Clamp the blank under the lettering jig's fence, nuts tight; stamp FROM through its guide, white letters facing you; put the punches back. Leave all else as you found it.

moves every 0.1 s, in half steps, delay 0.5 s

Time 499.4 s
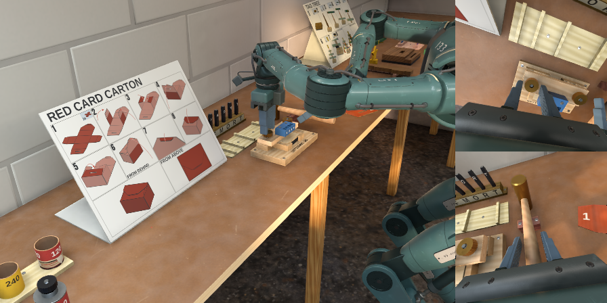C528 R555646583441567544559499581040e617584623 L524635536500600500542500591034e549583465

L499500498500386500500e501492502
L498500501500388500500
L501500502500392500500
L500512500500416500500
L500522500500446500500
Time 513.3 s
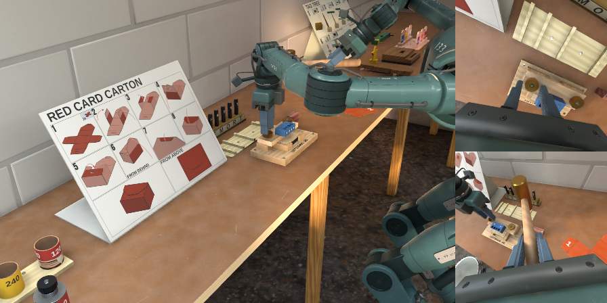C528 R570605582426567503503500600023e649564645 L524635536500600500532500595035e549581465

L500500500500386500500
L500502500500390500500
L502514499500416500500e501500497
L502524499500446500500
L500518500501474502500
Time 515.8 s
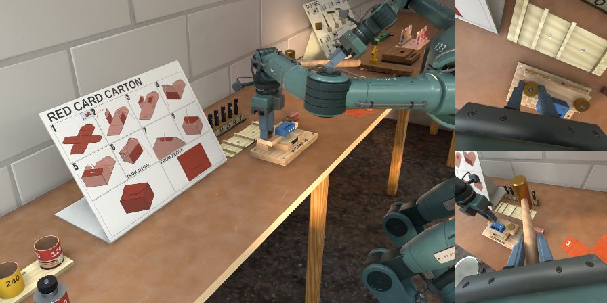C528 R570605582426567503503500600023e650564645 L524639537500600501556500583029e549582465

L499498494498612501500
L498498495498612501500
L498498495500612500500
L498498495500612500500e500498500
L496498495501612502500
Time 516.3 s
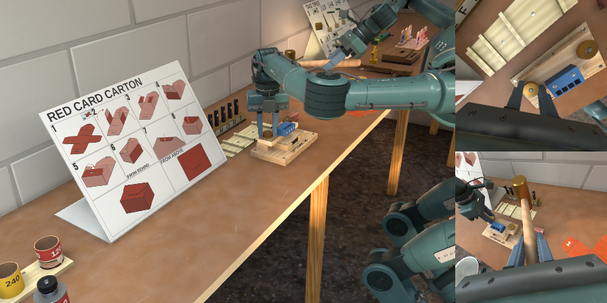C528 R570605582426567503503500600023e649563645 L524639537500600501600500495029e548584465

L496498495501612502500
L496498495501612502500e500500496
L494498496501612502500
L495498498501606502500
L495498498501566502500
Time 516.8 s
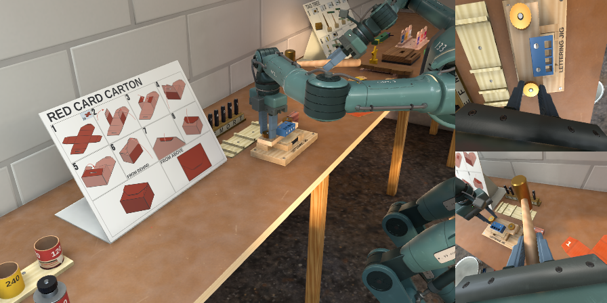C528 R570605582426567503503500600023e649564645 L525639537501600501547500412029e548584465

L495498498501524502500
hold
hold
L496498500501488502510
L496494500501478502506
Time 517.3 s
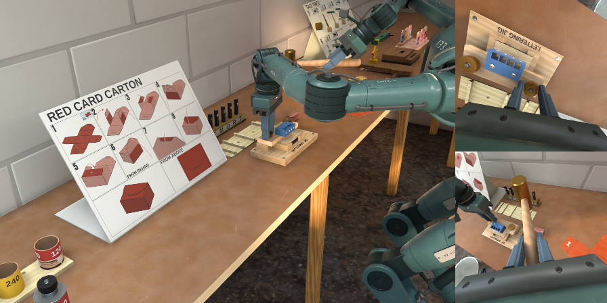C528 R570605582426567503503500600023e649563645 L525639536501600500450500413029e548585465

L497482499500468500500
L502474499500458500500e502480499
L502478499500430500500
L500492500500404500500
L500498500500390500500
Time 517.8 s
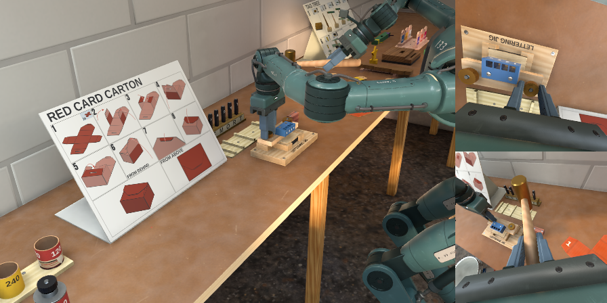C528 R570605582426567503503500600023e649563645 L524639536500600500443500418033e548585465

L502500499500386500500e500496500
L502500499500388500500
L500500500500388500500
L500500500500388500500e501494497
L500498500498388501500
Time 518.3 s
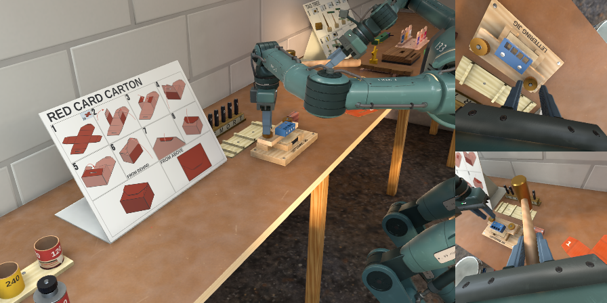C528 R570605582426567503503500600023e649564645 L524635536500600500492500400035e549582465

L502498499498388501500
L502500499500386500500
L499500498500386500500e502492499
L499500498500386500500
L501498502500386500500
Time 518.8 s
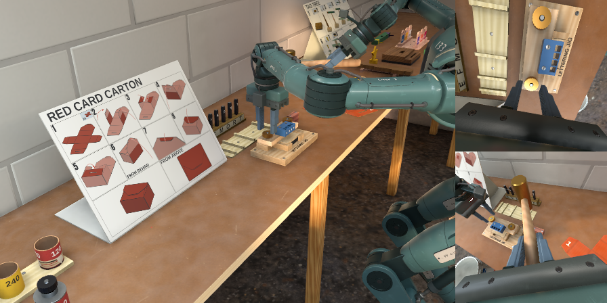C528 R569605582426567503503500600023e649563645 L524635536500600501582500442035e549582465

L503498501500388500500
L502500499500386500500e500494500
L500500500501388502500
L500498500501388502500
L502500499500386500500e501492502
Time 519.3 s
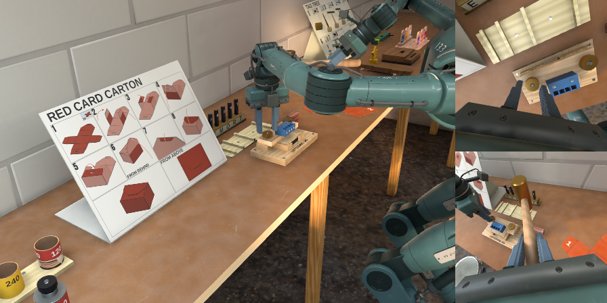C528 R570605582426567503503500600023e649564645 L524635536500600500591500540035e549580465

L502498499500386500500
L500498500500388500500
L500498500500386500500
L500500500500386500500e501490502
L502500499500388500500
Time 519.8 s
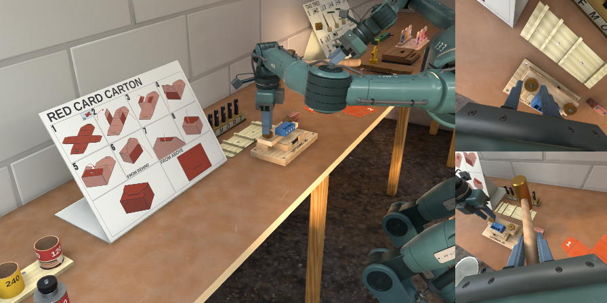C528 R570605582426567503503500600023e649564645 L524635536500600500513500599035e549580465

L502502499500392500500
L502516499500416500500
L500526500501446502500
L500520500501474502500
L500508500500490500500
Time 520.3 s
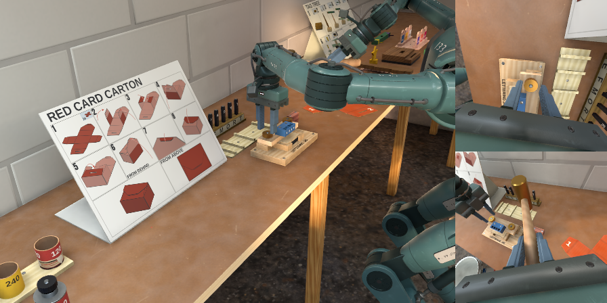C528 R569605582426567503503500600023e649564645 L524635536500600500421500562035e549578465

hold
hold
hold
hold
L502498499500546500485e501498497
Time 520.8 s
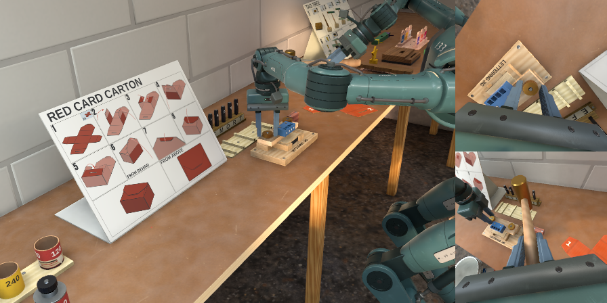C528 R570605582426567503503500600023e649564645 L524639536500600500400500502035e549579465

L502498499500592500500
L500498500500612500500
L499498498500612500500e500500500
L499498498500612500500
L499498498500612500500
L499498498500612500500
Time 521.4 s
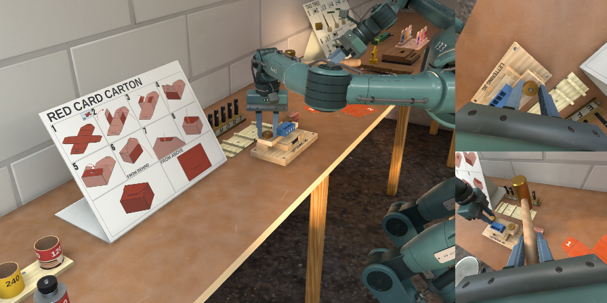C528 R570605582426567503503500600023e649564645 L524639536500600500403500523030e549579465

L499498498500612500500e500498500
L499500498500612500500
L501500497500612500500
L501500497500614500500
L500500496500614500500e500500500
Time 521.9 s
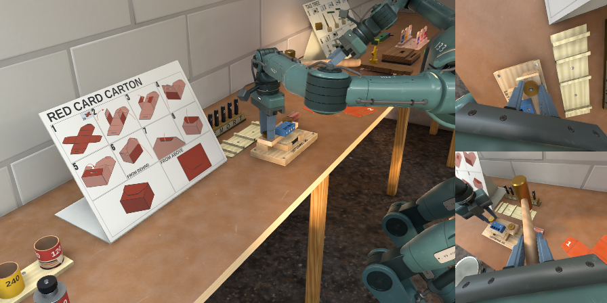C528 R570605582426567503503500600023e649564645 L524639536500600500469500595029e549581465

L500500496500612500500
L500500496500612500500
L498500496500612500500
L498500496500612500500e499504498
L498500496500612500500
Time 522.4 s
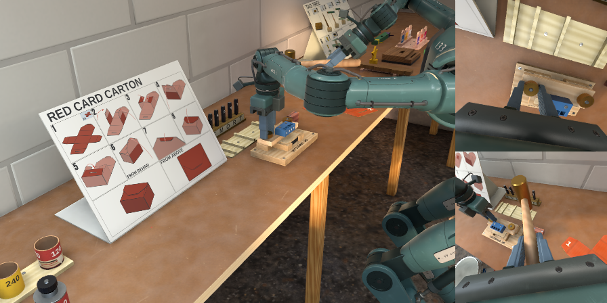C528 R570605582426567503503500600023e649564645 L524639537500600500565500576029e549582465

L498500496500614500500
L498500496500612500500e500502500
L498500496500612500500
L498500496498612501500
L498500496498612501500e501498497
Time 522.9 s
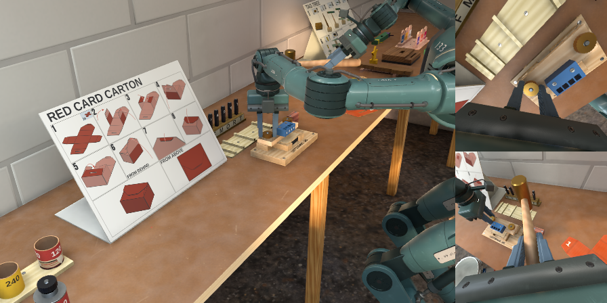C528 R570605582426567503503500600023e649564645 L524639537500600501599500485029e549583465

L498500496500612500500
L497500497500614500500
L497500497500614500500
L497500497500604500500e501498497
L497500497500568500500
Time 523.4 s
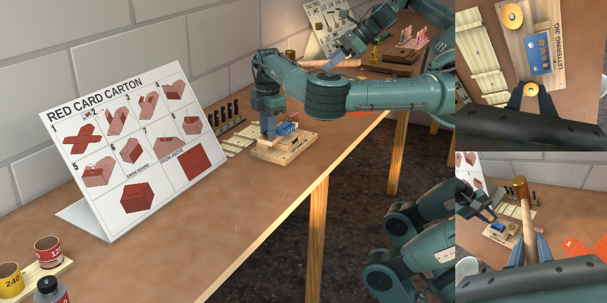C528 R570605582426567503503500600023e649564645 L524639537500600501538501408029e548584465

hold
hold
hold
L497500497501516502500
L497500497501534502500
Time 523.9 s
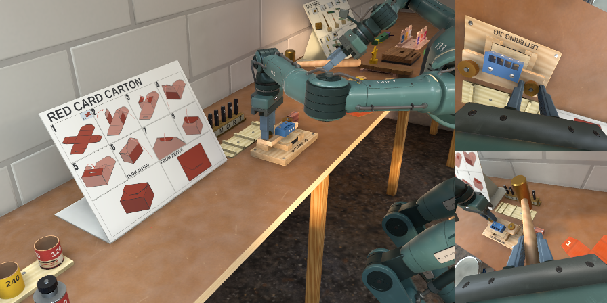C528 R570605582426567503503500600023e649564645 L524639536500600500446501416029e548584465

L497500499501542502500
L497500499501538502500
L497500499500526500500
hold
hold
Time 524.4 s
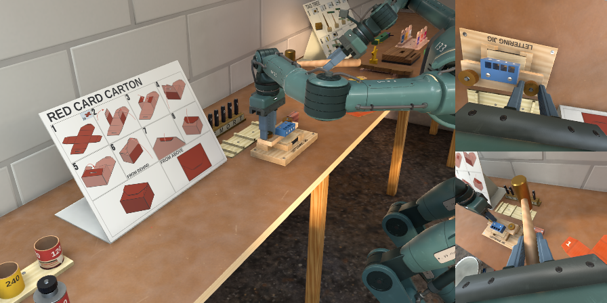C528 R570605582426567503503500600023e649564645 L524639536500600500436501423029e548584465

hold
L500500500500500500500
hold
hold
hold
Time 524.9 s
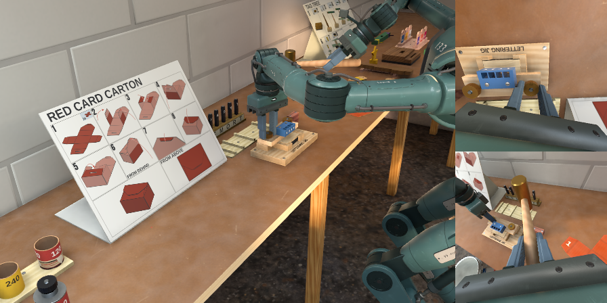C528 R570605582426567503503500600023e649564645 L524639536501600500421501438029e548585465

L499500498501464502510
L497500499501426502504
L497500499500406500500
L500498500500410500500e500496500
L500498500500444500500
L499498498500478500500
hold
L502500499
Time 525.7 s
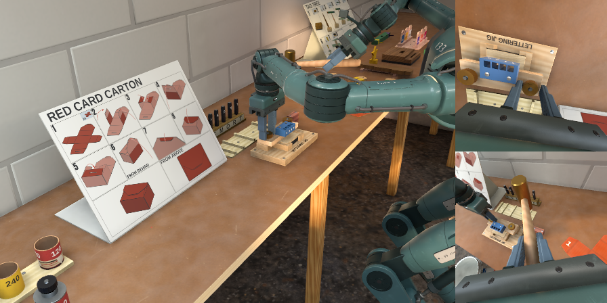C528 R570605582426567503503500600023e649564645 L524639536500600501446500416033e548585464

hold
hold
hold
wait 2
L502500499
hold
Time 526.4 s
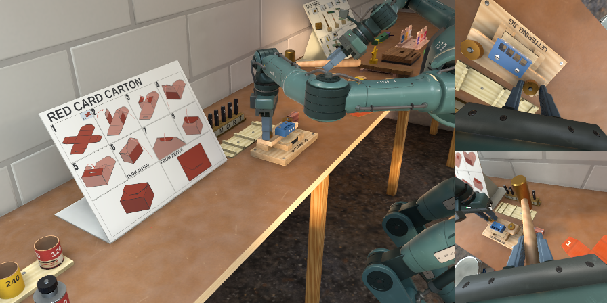C528 R570605582426567503503500600023e649563645 L524639536500600501478501402033e548584464

hold
hold
L500500500500500500487
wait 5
L500500496498516501500
L500500496498528501500
L500500496498526501500
hold
hold
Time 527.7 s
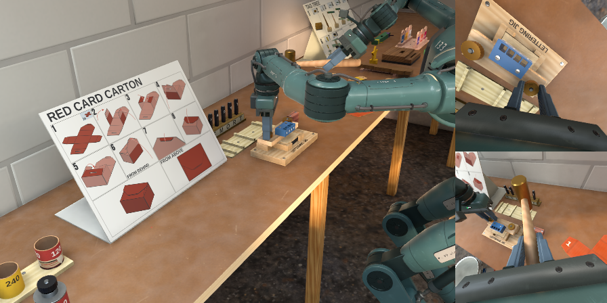C528 R570605582426567503503500600023e649563645 L524639536500600501478501403028e548585465

L498498496498496501510
L498496496498486501506
L500482500501474502500
L503470501501462502500e501482502
L502476499500436500500e501482502
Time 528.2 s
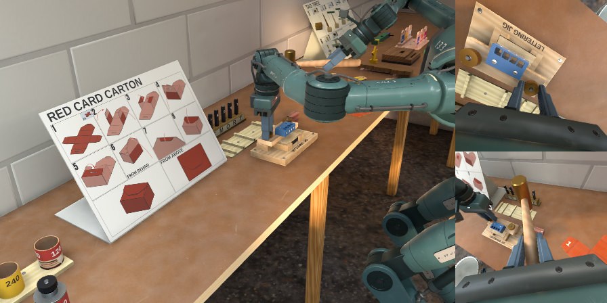C528 R570605582426567503503500600023e649563645 L524639537500600501467501406028e548585465

L502492499499410498500e500492504
L500498500500398500500e500498500
L500500500500396500500
L502500499500396500500
L502500499500394500500e501492502
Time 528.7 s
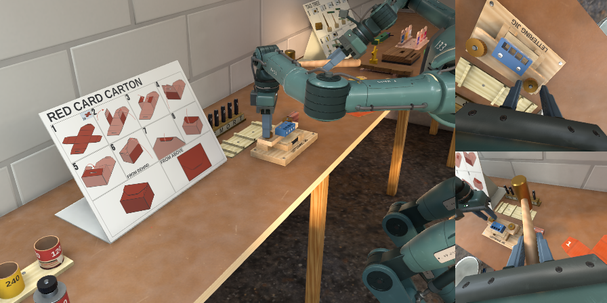C528 R570605582426567503503500600023e649564645 L524636536500600501485501401034e549583464

L500500500500394500500
L500498500500394500500
L502498499500394500500
L502500499500402500500e500494500
L500500500500436500500
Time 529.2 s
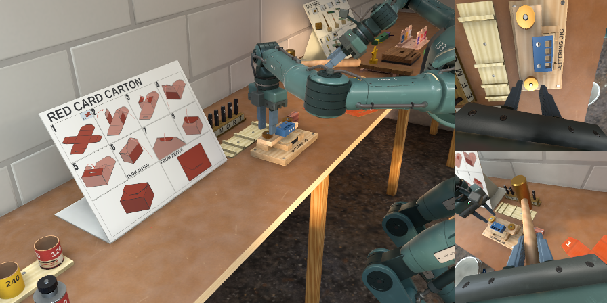C528 R570605582426567503503500600023e649564645 L524635536500600500567500426034e549582464

hold
hold
hold
L496472502500498500488
L490448507503494501500
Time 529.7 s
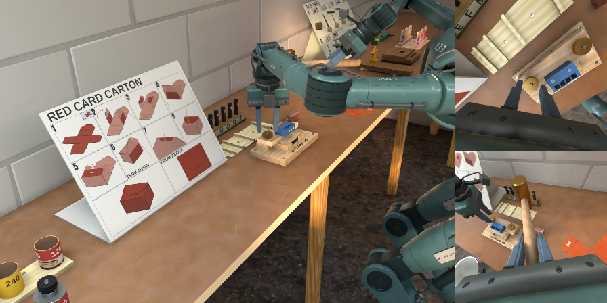C528 R570605582426567503503500600023e650564645 L524635536500600500599500511034e549581464

L470450522507486506500
L452470534511476510500
L440486542514470511500
L440494542516470513500e497498532
L440498542515470513500e499496533
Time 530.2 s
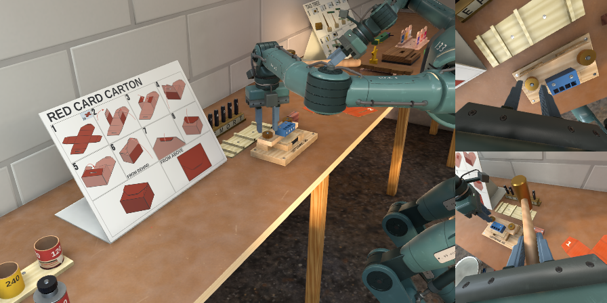C528 R570605582426567503503500600023e649564645 L524633536500600500597500522031e549580465

L437500541515470513500
L438500542515470513500
L437498541515470513500
L440498542516470513500
L439498540516470513500
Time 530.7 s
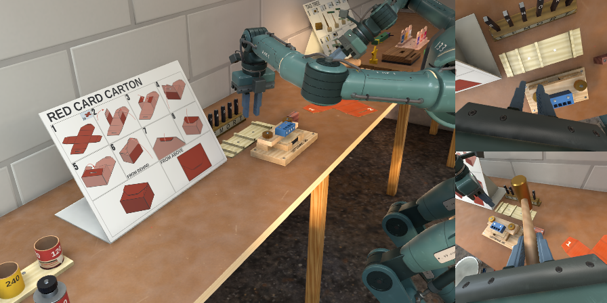C528 R570605582426567503503500600023e649564645 L511626545491599509590504542022e548578472

L439500540515470513500
L442504538514472511500
L459518527510480509500
L476530515505488507500e503512523
L489526505
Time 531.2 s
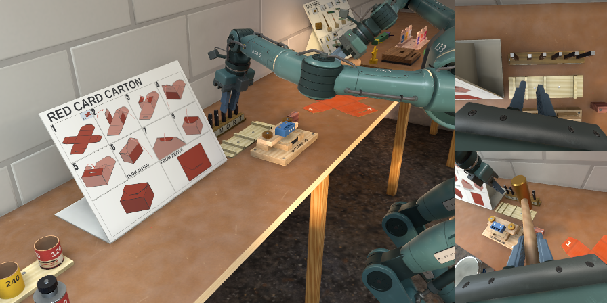C528 R570605582426567503503499600023e650564645 L495626556477596518575506566022e548579483

L498510501501498502500
L502500499
hold
hold
hold
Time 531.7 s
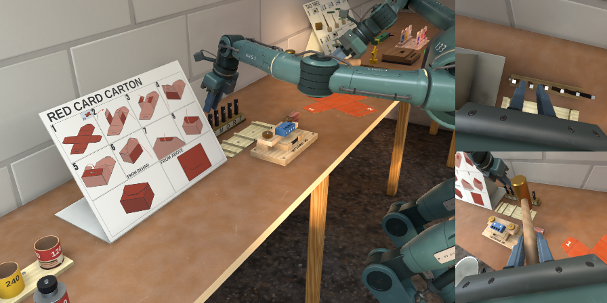C528 R570605582426567503503500600023e650564645 L482629564465591521559504581022e549582494

L501510502
L501520502502500499500
L501526502
L501522502
L503512501
L502504499
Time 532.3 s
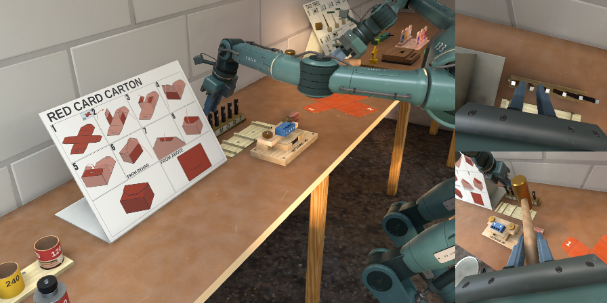C528 R570605582426567503503500600023e649564645 L482631564464591521558504581022e549583494

hold
hold
L500498500500500500485
hold
hold
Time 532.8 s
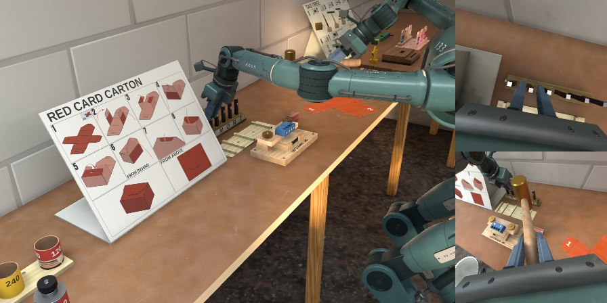C528 R570605582426567503503500600023e649564645 L482636565465591522558503581022e549586494

hold
hold
hold
L500470500
L502438499
L505416498
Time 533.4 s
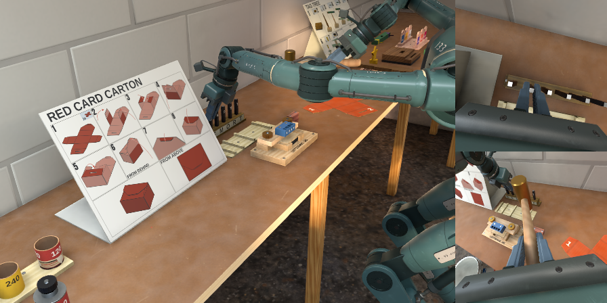C528 R570605582426567503503500600023e649564645 L482636564465591521558503581009e549586494

L513414494
L532422484e498452466
L556436473501500497500
L577462462
L593484457501500497500
L600498454
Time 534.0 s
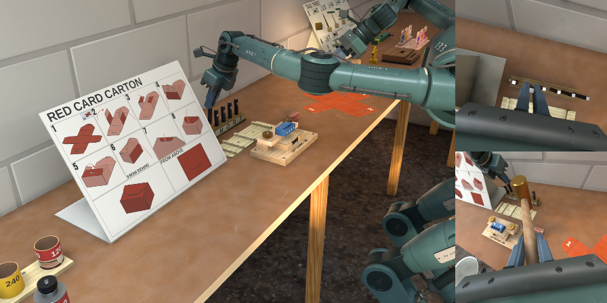C528 R570605582426567503503500600023e649564645 L482623564465591522558503581009e549581494

L602500453500502496500e507490421
L602500453
L602502453500500496500
L602502453500500496500
L596504456
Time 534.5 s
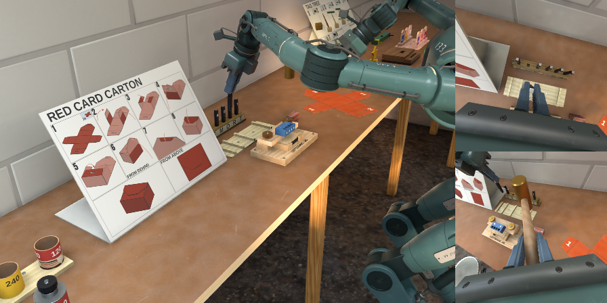C528 R570605582426567503503500600023e649564645 L501612556466591522558502581009e549573477

L576506465500502496500
L551508478e509498474
L526508489
hold
hold
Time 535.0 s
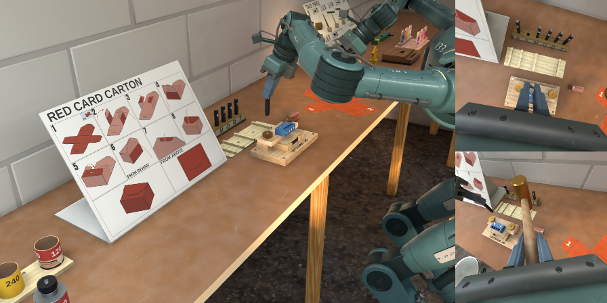C528 R570605582426567503503500600023e650564645 L527612544468592522559501581009e552572458

hold
hold
L503522501
L503542501499498498500
L503542501
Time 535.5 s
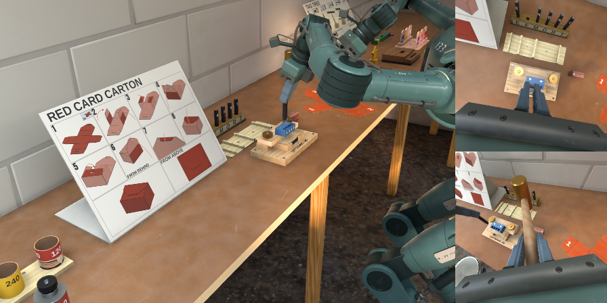C528 R570605582426567503503500600023e649564645 L536614540470593523559500580009e553572452

L502528499
L502514499
hold
hold
hold
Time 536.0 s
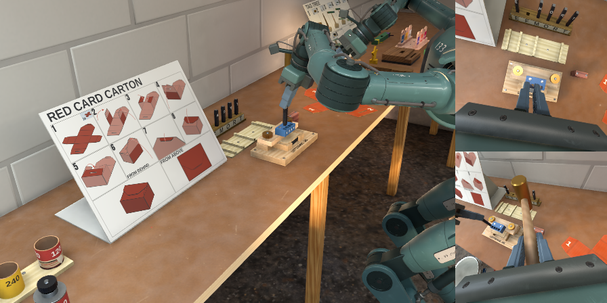C528 R570605582426567503503500600023e649564645 L536619540471593522559499581009e553574452

L502510499
L502522499
L502528499
L502526499
L502522499
L502516499
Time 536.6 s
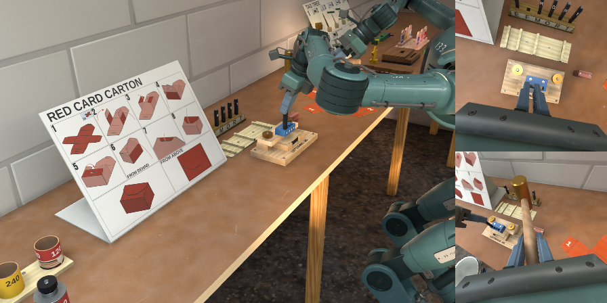C528 R570605582426567503503500600023e649564645 L536622540471593522559499581009e553575452

L502508499
hold
hold
L500500500500500500500
hold
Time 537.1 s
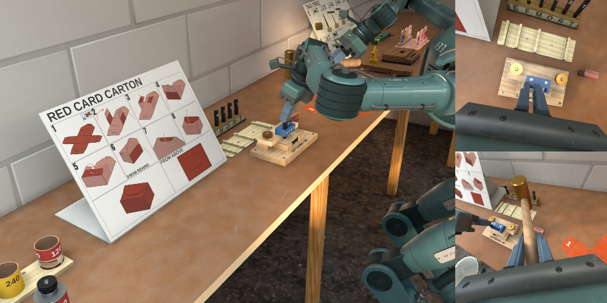C528 R570605582426567503503500600023e649564645 L536629540470593522559499581009e552578452

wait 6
L500500500500500500514
hold
hold
L502498499
hold
hold
L500494500
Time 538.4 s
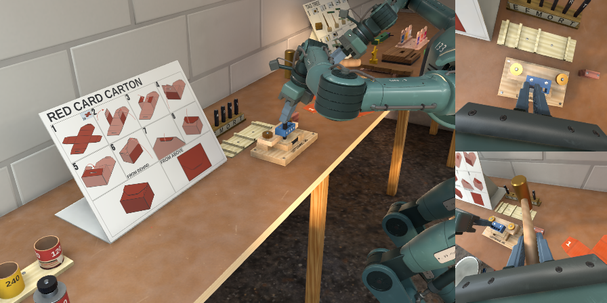C528 R570605582426567503503500600023e649564645 L536629540470593522559499581014e552579452

L499472498
R500492496 L497450493
R494488472502500510500 L477456467
R489484444502500514500 L456476439
R483480420501498517500 L444492422
